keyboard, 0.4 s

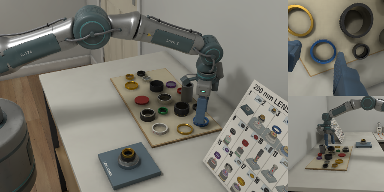R 208 707 1036, 1 100 10, 27 -10 96, 65. Base. Camera 757, 0 53 85, 100 0 0

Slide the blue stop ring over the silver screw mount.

> d1 f4 w1 q2
